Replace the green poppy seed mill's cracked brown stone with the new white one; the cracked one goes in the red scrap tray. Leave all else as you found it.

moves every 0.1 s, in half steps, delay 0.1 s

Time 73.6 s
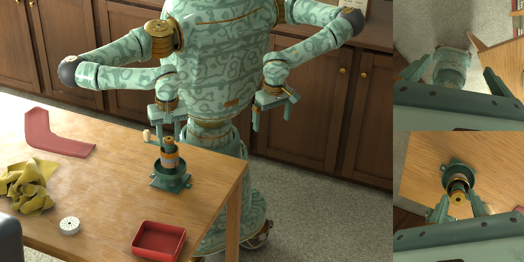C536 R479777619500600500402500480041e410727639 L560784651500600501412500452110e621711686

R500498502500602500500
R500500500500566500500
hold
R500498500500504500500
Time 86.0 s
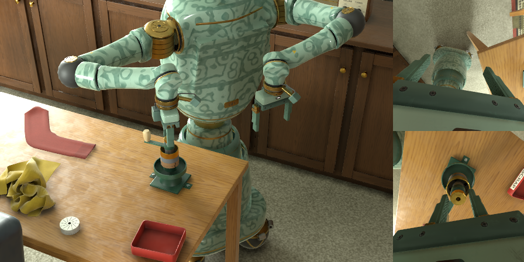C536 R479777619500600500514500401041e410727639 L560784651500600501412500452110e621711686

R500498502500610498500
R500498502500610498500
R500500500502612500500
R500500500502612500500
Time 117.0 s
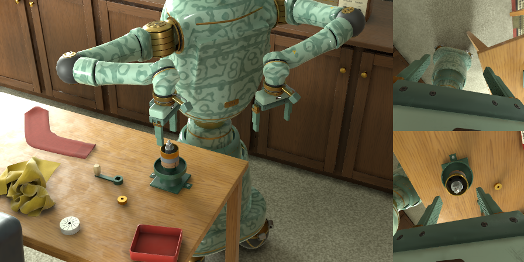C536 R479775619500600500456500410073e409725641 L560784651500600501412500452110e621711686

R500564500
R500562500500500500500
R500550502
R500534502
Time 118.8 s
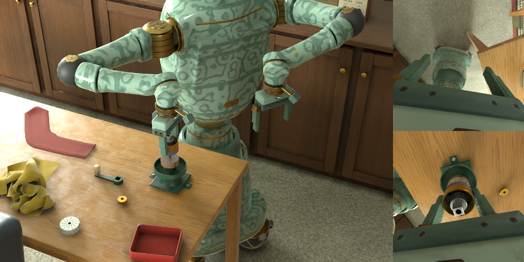C536 R479782619501600500456500410057e409726640 L560784651500600501412500452110e621711686

R498432496
R496442478
R493458453
R489494427
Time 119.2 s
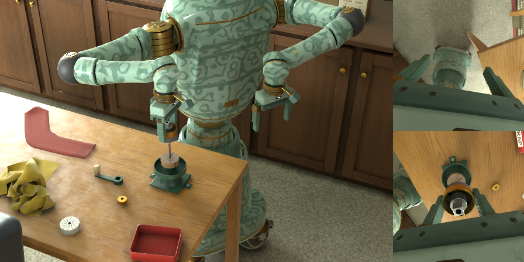C536 R479769616501600500456500410057e410724639 L560784651500600501412500452110e621711686

R486528411
R486558411
R488574421
R491588435
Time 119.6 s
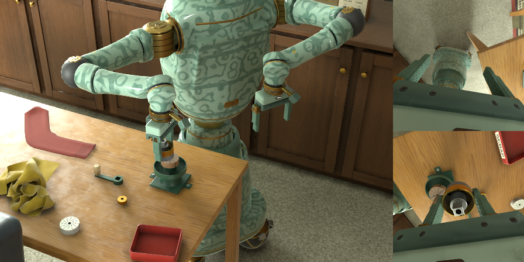C536 R476777598500600501456501410057e413725635 L560784651500600501412500452110e621711686

R492596445
R493602457
R494604470e517520485
R497598484
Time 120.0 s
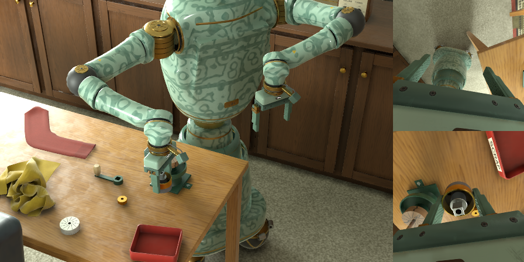C536 R475797588500600501456501410057e417730631 L560784651500600500412500452110e621711686

R499584492
R498564498
R500544502
R500522504
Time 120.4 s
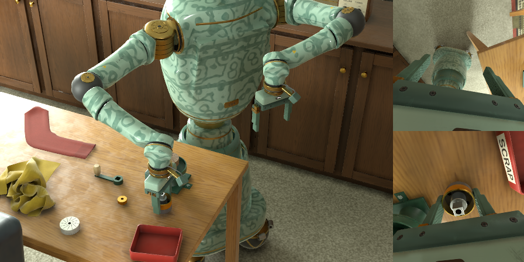C536 R474813586500600500456501410057e421734629 L560784651500600501412500452110e621711686

R500506502
hold
hold
R500500502500500500515
hold
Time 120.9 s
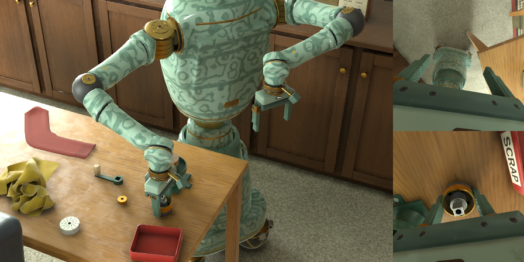C536 R474815586500600500456500410057e421735629 L560784651500600501412500452110e621711686

hold
hold
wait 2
R500460500
R500424502
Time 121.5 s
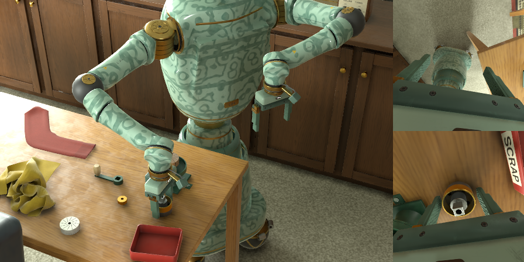C536 R474815586500600500456500410072e421735629 L560784651500600501412500452110e621711686

R500404504
R501402508
R503400516
R502400524
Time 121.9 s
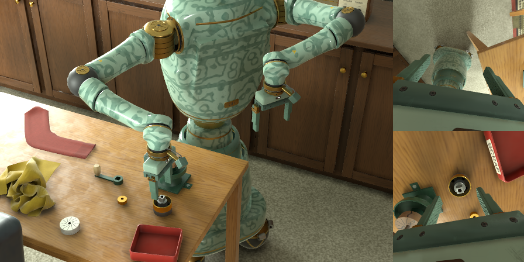C536 R475795587501600500456500410072e418730631 L560784651500600501412500452110e621711686

R503404536
R507412549
R509422565
R513436577
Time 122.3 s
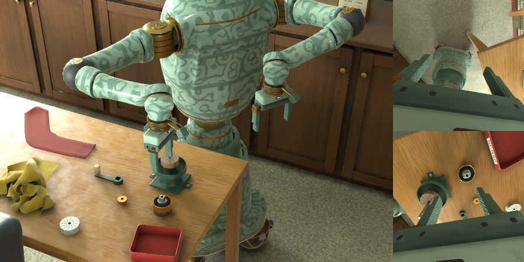C536 R476776595501600500456500410072e415726634 L560784651500600501412500452110e621711686

R514458589
R513484595
R510518583
R510546561
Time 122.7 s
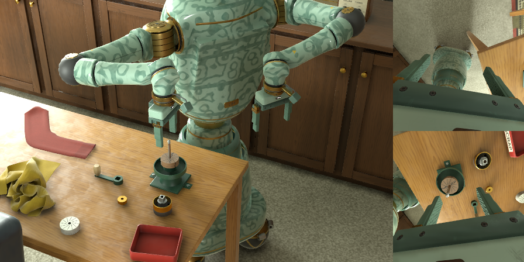C536 R478769613500600499456499410072e411724638 L560784651500600501412500452110e621711686

R506566534
R503576514
R500580502
R500578500
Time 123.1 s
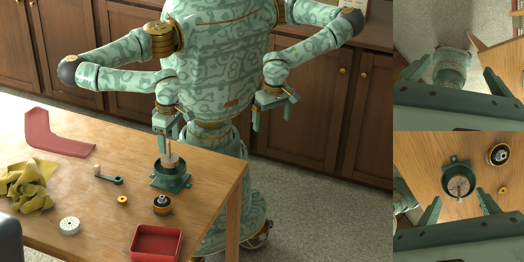C536 R479783619500600500456500410072e410727639 L560784651500600501412500452110e621711686

R500562500
R500544502
R500524502
hold
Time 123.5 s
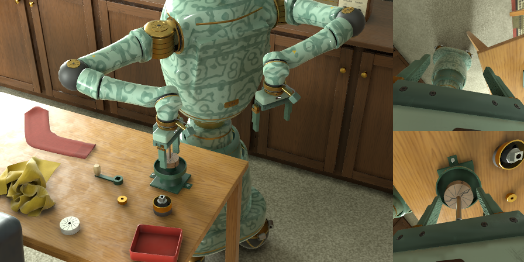C536 R479796620500600500456500410072e410729639 L560784651500600501412500452110e621711686

hold
R500498500498500500472
hold
hold
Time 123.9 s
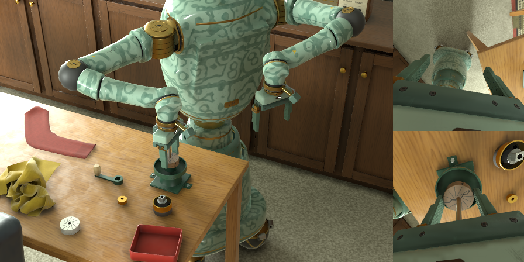C536 R479796619500600500456500410056e410729639 L560784651500600501412500452110e621711686

hold
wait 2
R500472502
R500446502
R500426502
